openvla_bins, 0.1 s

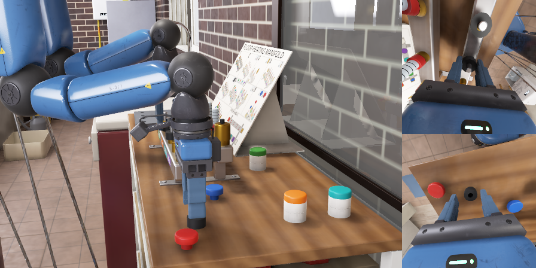R -12 121 809, 2 97 25, -18 -24 95, 52. L -82 -24 1187, 2 97 25, -97 8 -24, 33. Base. Camera 1261, -2 -97 -25

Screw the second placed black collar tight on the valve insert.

128 128 128 128 128 128 141 128 128 128 129 169 139 4 128 128 128
